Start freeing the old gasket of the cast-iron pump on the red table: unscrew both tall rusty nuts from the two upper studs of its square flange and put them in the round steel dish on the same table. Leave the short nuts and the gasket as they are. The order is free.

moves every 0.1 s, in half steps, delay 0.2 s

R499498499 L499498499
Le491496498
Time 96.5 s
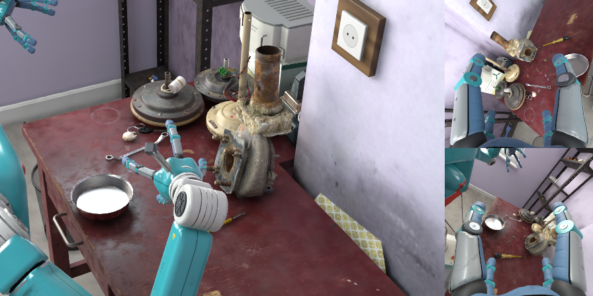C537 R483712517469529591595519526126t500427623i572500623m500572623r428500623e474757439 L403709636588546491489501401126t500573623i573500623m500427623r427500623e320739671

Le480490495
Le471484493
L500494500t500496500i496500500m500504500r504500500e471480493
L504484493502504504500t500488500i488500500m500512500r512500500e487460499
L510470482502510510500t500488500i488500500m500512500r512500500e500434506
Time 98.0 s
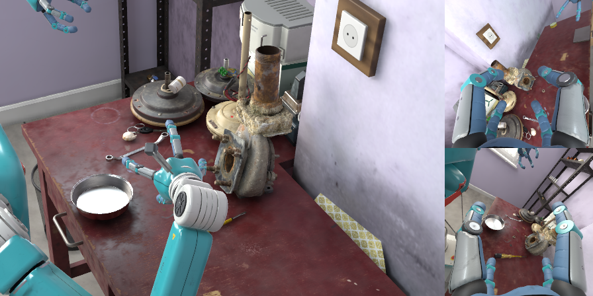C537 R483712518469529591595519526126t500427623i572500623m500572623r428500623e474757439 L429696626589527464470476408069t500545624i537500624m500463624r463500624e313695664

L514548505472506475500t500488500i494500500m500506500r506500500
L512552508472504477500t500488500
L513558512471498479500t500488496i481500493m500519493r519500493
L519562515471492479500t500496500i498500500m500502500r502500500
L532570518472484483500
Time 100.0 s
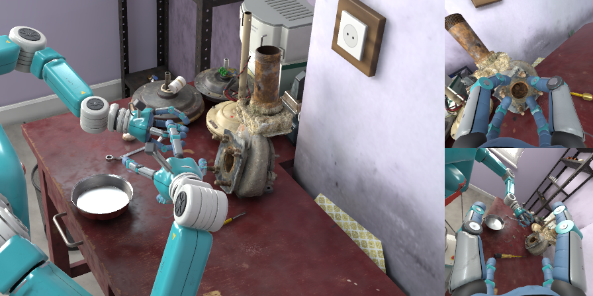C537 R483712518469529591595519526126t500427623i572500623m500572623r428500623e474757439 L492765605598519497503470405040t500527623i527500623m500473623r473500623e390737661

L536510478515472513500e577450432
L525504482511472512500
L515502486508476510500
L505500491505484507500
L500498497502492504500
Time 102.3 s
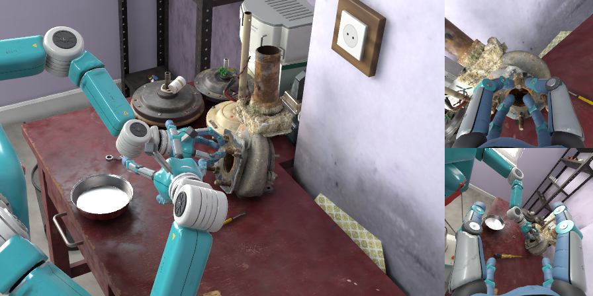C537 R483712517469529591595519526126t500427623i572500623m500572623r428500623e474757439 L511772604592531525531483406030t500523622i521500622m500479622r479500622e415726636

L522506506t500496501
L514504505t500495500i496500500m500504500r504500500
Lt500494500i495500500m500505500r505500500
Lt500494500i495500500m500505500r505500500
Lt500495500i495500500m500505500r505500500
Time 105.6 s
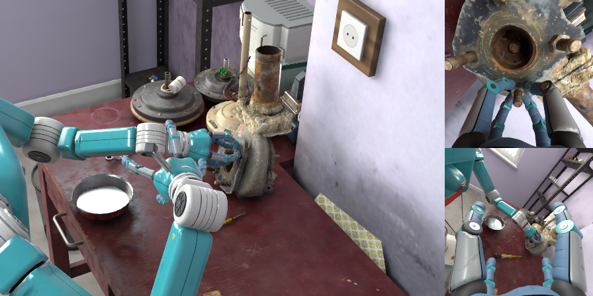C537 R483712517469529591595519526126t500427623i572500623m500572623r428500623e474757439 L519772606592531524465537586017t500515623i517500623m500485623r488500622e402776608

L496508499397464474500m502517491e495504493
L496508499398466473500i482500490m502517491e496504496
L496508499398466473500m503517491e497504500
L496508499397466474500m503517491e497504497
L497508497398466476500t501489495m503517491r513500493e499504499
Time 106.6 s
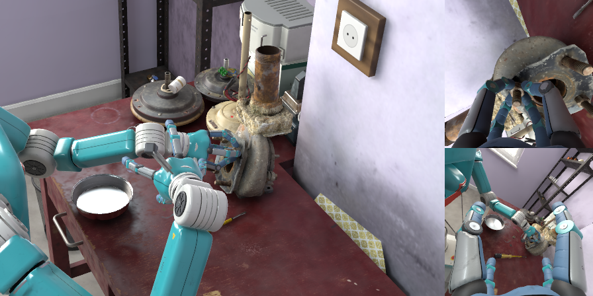C537 R483712517469529591595519526126t500427623i572500623m500572623r428500623e474757439 L518773606592531525486585449016t500514623i517500623m500485623r489500622e401777605

L499502499t500495498i490500496m502509496r506500497
L503496497503502503500t500499500i499500500m500501500r501500500
L504494498527510508500t500501500i501500500m500499500r498500500
L504494498563522517500t500502500i502500500m500497500r497500500
L503494497588530522500t500504499i503500499m500496499r496500499
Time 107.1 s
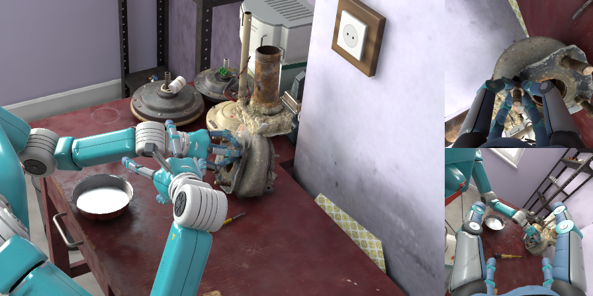C537 R483712517469529591595519526126t500427623i572500623m500572623r428500623e474757439 L518773606592531525479590462020t500516624i519500624m500483624r487500622e402777607

L500496497596532528500t500508499i507500499m500492499r490500500
L499494499599534527500t500509500i509500500m500491500r486500500e513460563
L499496499601534529500i505500500r489500501
L499498499599534527500r495500501
L499496499599534527500m500499500
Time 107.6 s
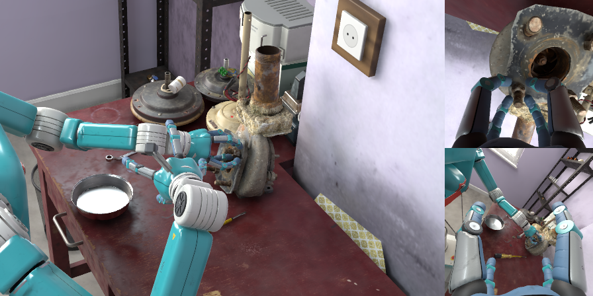C537 R483712518469529591595519526126t500427623i572500623m500572623r428500623e474757439 L519773606592531525460572556039t500526623i527500623m500474623r474500623e405767622

L499496499599534527500e518440543
L499496499599534527500
L500496500599534527500
L499496499599534527500
L499496499599532527500
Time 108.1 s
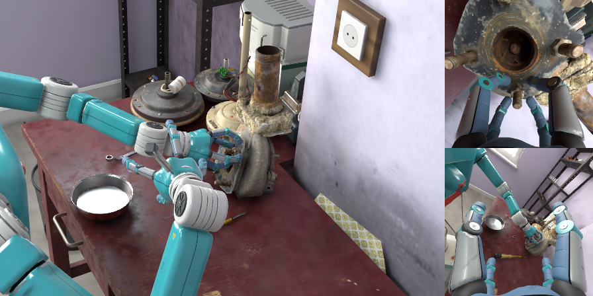C537 R483712518469529591595519526126t500427623i572500623m500572623r428500623e474757439 L519773606592531524476493597040t500526623i527500623m500473623r473500623e410752633

L499496499601532529500e520430507
L499496499599534527500
L499496499601534529500
L500498497599532527500
L500496497599534527500e520436481
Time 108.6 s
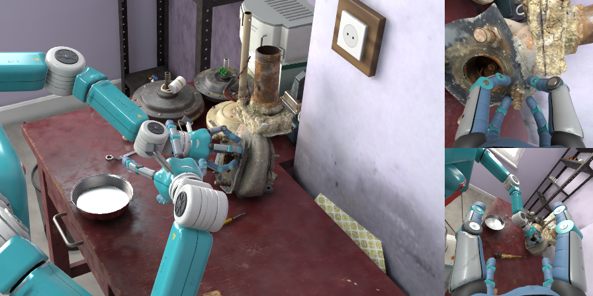C537 R483712518469529591595519526126t500427623i572500623m500572623r428500623e474757439 L518773606592531525516414549040t500526623i527500623m500473623r473500623e415733635

L498498496599534527500
L497498497599532527500
L497496497601532529500t500494500i495500500m500505500r505500500
L500496497599532527500e515442454
L500498497599534527500t500494500i495500500m500505500r505500500
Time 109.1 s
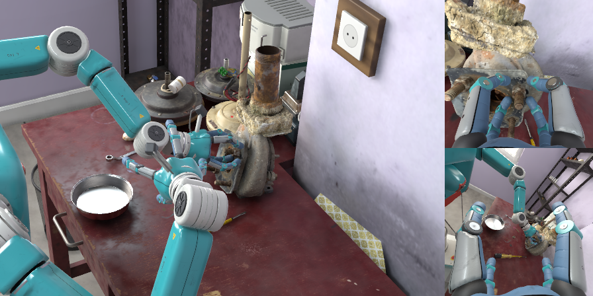C537 R483712518469529591595519526126t500427623i572500623m500572623r428500623e474757439 L518774606592531525540427444035t500523623i525500623m500475623r475500623e419717627

L497498497599534527500t500494500i495500500m500505500r505500500
L497500497578526521500t500494500i495500500m500505500r505500500
L499496499537512509500t500494500i495500500m500505500r505500500e502490486
Lt500494500i495500500m500505500r505500500
Li495500500m500501500r506500500
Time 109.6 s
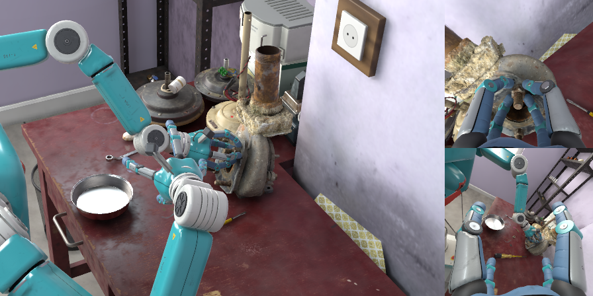C537 R483712517469529591595519526126t500427623i572500623m500572623r428500623e474757439 L518774606592531524530484406020t500515624i518500623m500482623r482500623e422707617

Lt500499499i494500500m500499500r501500500
L500496500476492494500t500495498i496500498m500505498r505500498
L499496501435478482500t500491496i491500495m500513495r511500494
L499498501409468475500t500488494i486500491m500519491r518500490
L499496501401466473500t500487493i484500491m500519490r519500489
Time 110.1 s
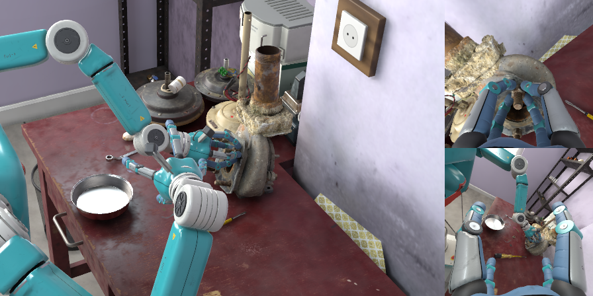C537 R483712518469529591595519526126t500427623i572500623m500572623r428500623e474757439 L518774606592531525537453420017t500513624i515500623m500483623r483500624e421710621

L497496503398466473500r518500490
L497498503399466471500
L497498503401466473500t500488494m500518491
L497498503399466471500
L497498503399468471500
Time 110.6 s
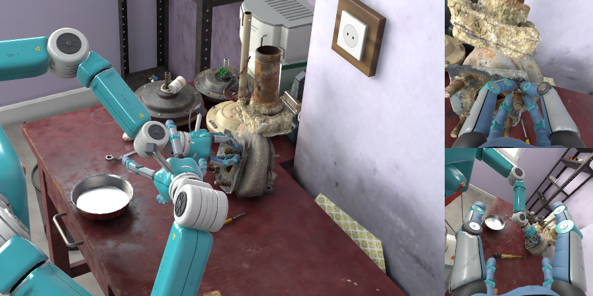C537 R483712517469529591595519526126t500427623i572500623m500572623r428500623e474757439 L519773606591532525533406498016t500512623i514500623m500483623r484500623e417725632

L497498503399466471500
L499498501401466473500e483562504
L499498501401466473500
L497498500399466471500
L499498499399466471500
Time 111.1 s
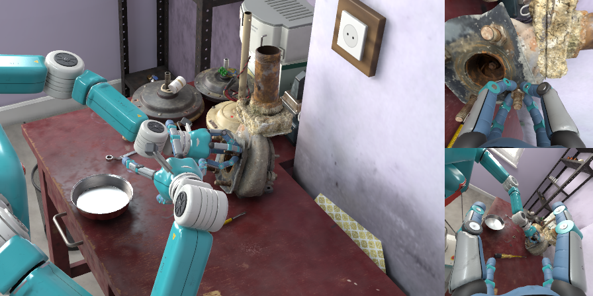C537 R483712517469529591595519526126t500427623i572500623m500572623r428500623e474757439 L518773606591532525493452588016t500511623i514500623m500483624r484500623e412743635

L499498499401466473500
L499498499399466471500t500490494i485499492m499519490r517499491
L500496497402466471500i485498492m499519490r517498491e484556467
L500496497402466471500i485498492m499519490r517498492
L500496497401466470500t500490495i485498492m499519490r516498492
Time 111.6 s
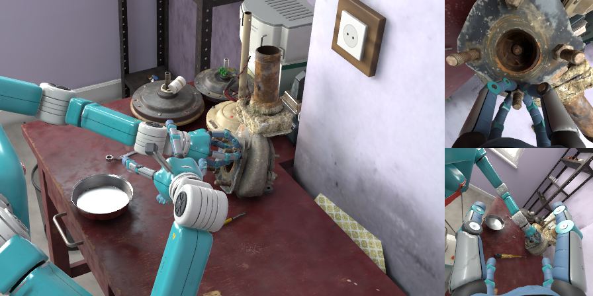C537 R483712518469529591595519526126t500427623i572500623m500572623r428500623e474757439 L518773606591532525462547580016t500511623i514500623m500482623r485500623e407761628

L500494497399466471500i484498492m499519490r516498492
L500494497399466471500i484498492m499519490r516498492
L501494499399466471500i484498492m499519490r516498492
L501492499402466471500i484497491m499519490r516497491e491526441
L500492500402466471500i484497491m499519490r516497491e493518442
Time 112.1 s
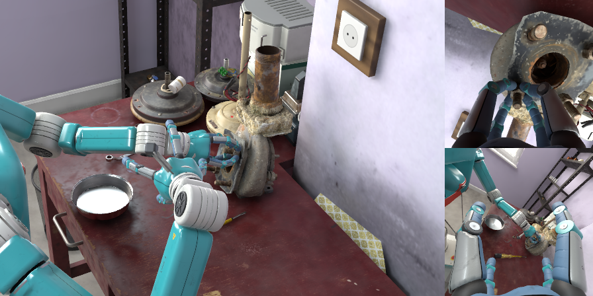C537 R483712517469529591595519526126t500427623i572500623m500572623r428500623e474757439 L518773605592532524469595492016t500511623i515500623m500483623r485500623e403774613

L500492500424474477500i484497491m499519490r516497491e496510459
L500494503464486489500i484497491m499519490r516497491
L500494503i485497492m499519490r516497492
Li484497492m499519490r516497492
Li484497492m499519490r516497492
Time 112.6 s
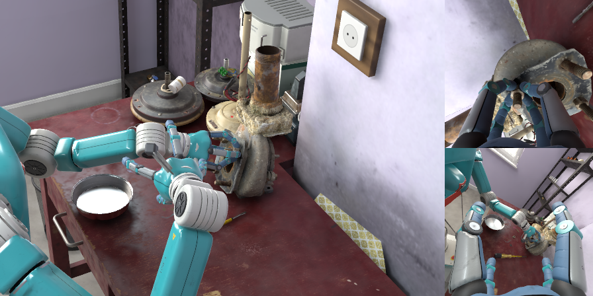C537 R483712517469529591595519526126t500427623i572500623m500572623r428500623e474757439 L518773605591532525485584447016t500511623i515500623m500483623r485500623e402777604

L499498501500500500500t500490495i484497492m499519490r517497491
Li484497492m499519490r517497491
Li484497491m499519490r517497491
Li484497491m499520490r516497491
L500498500500500500500i484497491m499520489r516497491
Lt500491495i484496491m499520489r516496491
Li485496491m499520489r516496491
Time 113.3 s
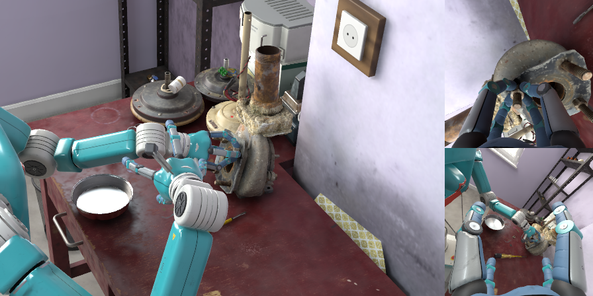C537 R483712517469529591595519526126t500427623i572500623m500572623r428500623e474757439 L518773605592532525486583446016t500511623i514500623m500483623r485500623e402777604

Li485496491m499520489r516496491
L499496501t500494497i489497495m499514493r512497494
L500494503507502501500t500498499i497499499m500504498r503499499
L500492503520508505500t500501500i501500500m500499500r499500500
L500492503552518514500t500502500i502500500m500498500r498500500
L502492504582528523500t500503500i503500500m500497500r497500500
L501494501598534526500t500504499i504500500m500495500r496500500
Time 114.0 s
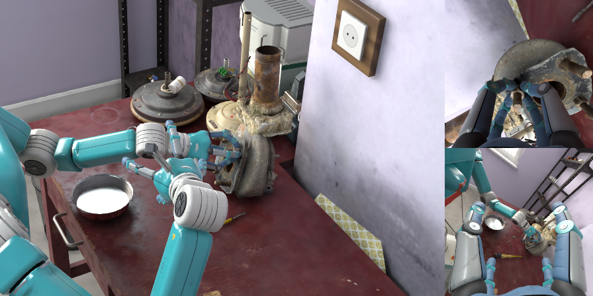C537 R483712517469529591595519526126t500427623i572500623m500572623r428500623e474757439 L518773605592532525482588456019t500514624i516500623m500481623r483500623e402776607

L500496500602534527500t500510499i510500500m500493500r492500500
L497496500602534527500t500510498i507500500m500496500r494500500e513456566
L499496499602536530500t500506499i504500500
L499498501601534529500t500501500
L499498499599534527500
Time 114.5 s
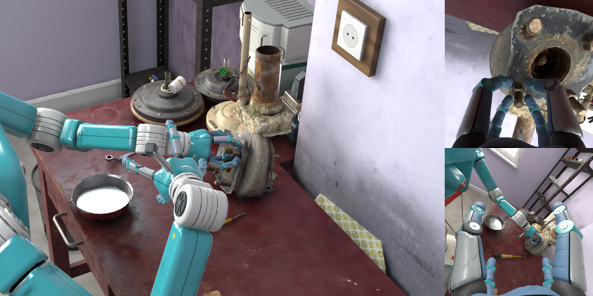C537 R483712518469529591595519526126t500427623i572500623m500572623r428500623e474757439 L519773606592531525460571557038t500526622i525500623m500475623r476500623e406766624

L499496499599534527500
L499494499601534529500
L499496499601534529500e520432526
L499496499599534527500
L499496499599534527500
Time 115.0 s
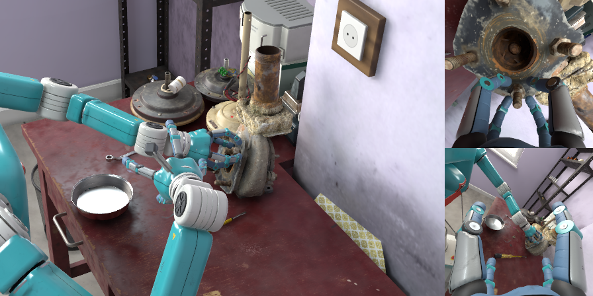C537 R483712518469529591595519526126t500427623i572500623m500572623r428500623e474757439 L518773606592531525480482596037t500525623i525500623m500475623r475500623e410750633

L499498499601534529500
L499496499601532529500
L499496499599532527500e519430490
L500496497601534529500
L500496497599534527500
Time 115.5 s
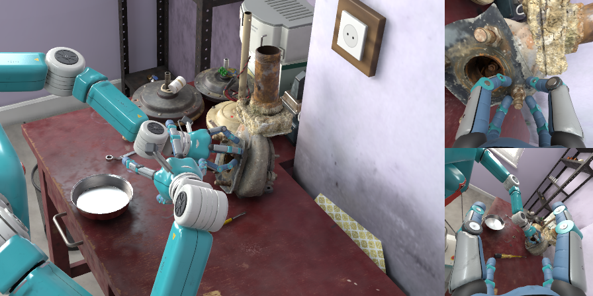C537 R483712518469529591595519526126t500427623i572500623m500572623r428500623e474757439 L518773606592531525517414548037t500525623i525500623m500475623r475500623e415731634

L497498497599534527500
L497498497599534527500t500496500i495500500m500506500r505500500
L500496497601534529500
L500496497599532527500t500495500i495500500m500506500r505500500e517444448
L497498497600532526500t500496500i495500500m500506500r506500500
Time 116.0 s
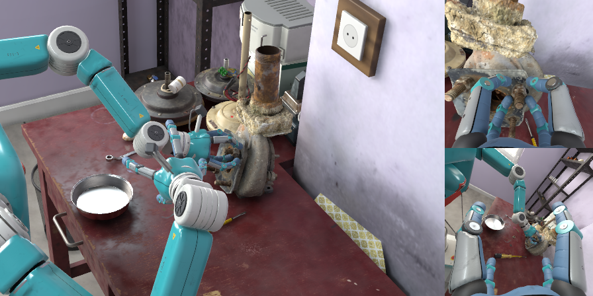C537 R483712518469529591595519526126t500427623i572500623m500572623r428500623e474757439 L518774606592532524540429442030t500522623i522500623m500479624r478500623e420715626

L497498497591530525500t500496500i495500500m500506500r506500500e510466456
L499496499553518516500t500496500i495500500m500501499r506500500
Lt500496500i495500500r506500500
Lt500496500i495500500m500500499r501500499
Lt500499500i498500499m500503499r504500498
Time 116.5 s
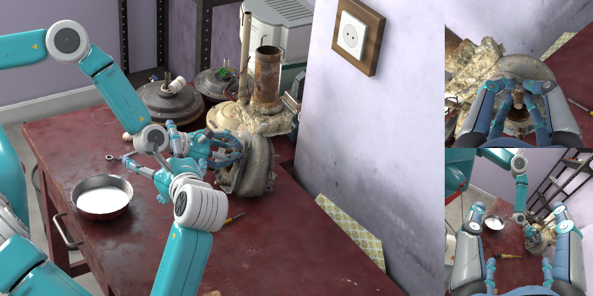C537 R483712518469529591595519526126t500427623i572500623m500572623r428500623e474757439 L518774606592532525531484406021t500516623i516500623m500482624r484500624e422707617

L500498500490496496500t500496498i492500496m500510496r511500495
L499498501453484487500t500493496i488500493m500515494r516500493
L497496500418472477500m500513494r515500493
L497496500402468474500
L497496500399468471500
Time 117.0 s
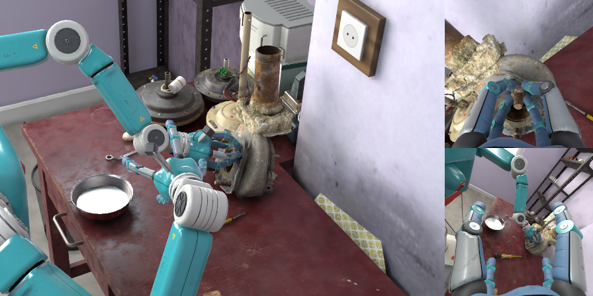C537 R483712517469529591595519526126t500427623i572500623m500572623r428500623e474757439 L518774606592532525537460416018t500515623i514500623m500483623r485500624e421711623

L499496501401466473500t500493496i488500493m500513494
L499496501399466471500i488500494m500512494
L497496503399466471500t500494497
L497496503399466471500
L499496501401466473500
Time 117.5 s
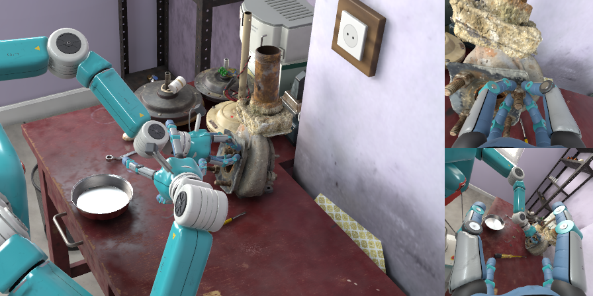C537 R483712518469529591595519526126t500427623i572500623m500572623r428500623e474757439 L518773606592532525530405511018t500515622i514500623m500483623r485500624e416728633

L499496501399466471500t500493497i487500494m500514494r516500492
L497498500402466471500t500492496i485500493m500515493r517500491e480562504
L497498500402466471500t500491495i484500491m500517491r519500489
L499496501401466473500r519500490
L499496501399466471500
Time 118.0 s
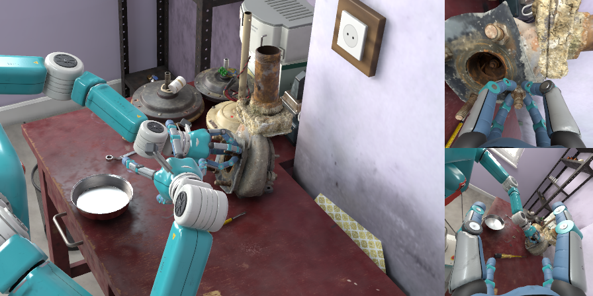C537 R483712517469529591595519526126t500427623i572500623m500572623r428500623e474757439 L518773606592532525496445584018t500515622i514500623m500483623r485500624e411746635

L497496500399466471500
L497496500401466473500
L497496500402466471500
L497496500402466471500e484552458
L499496499399466471500
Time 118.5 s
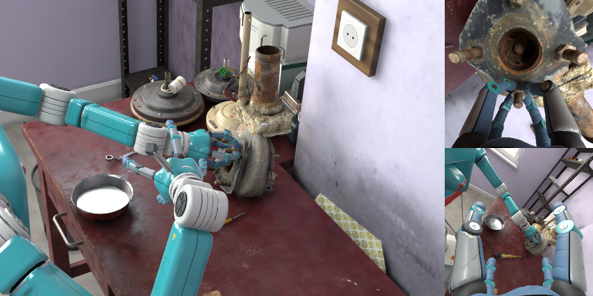C537 R483712517469529591595519526126t500427623i572500623m500572623r428500623e474757439 L518773606592532525462549579018t500514622i515500623m500483623r486500623e406763627

L499496499399466471500
L499496499401466473500
L499496499401466473500t500494497i488500494m500512495r513500494
L499496499401466473500t500498499i496500498m500504498r504500498e491526438
L499496499418472477500t500501500i501500500m500499500r499500500e495514458
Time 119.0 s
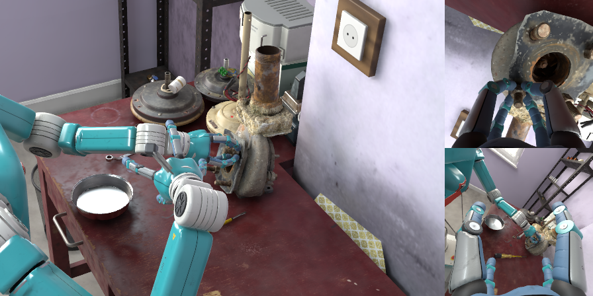C537 R483712517469529591595519526126t500427623i572500623m500572623r428500623e474757439 L518773605592532525470595491018t500514622i515500623m500484623r486500623e402775611

L500496500493498496500t500502500i502500500m500498500r498500500
L500494500566522516500t500503500i502500500m500497500r496500500
L500494497598532526500t500504500i504500500m500496500r494500500e512470567
L500496497602536527500t500507501i506500499m500494500r491500500
L499496499601536529500i506500499
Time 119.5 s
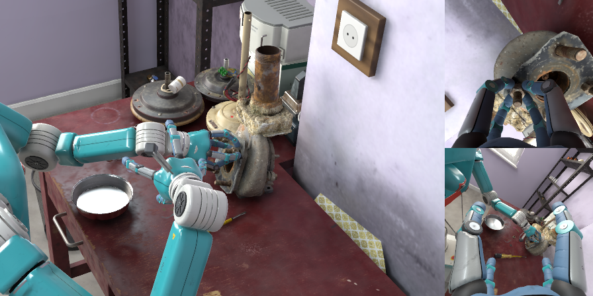C537 R483712518469529591595519526126t500427623i572500623m500572623r428500623e474757439 L518773606592531525470595490024t500517622i520500624m500481623r483500623e403773614

L499494499601534529500i504500500
L500494497599534527500t500502500i501500500
L500496497599534527500e516442544
L499496499599534527500
L499496499599534527500
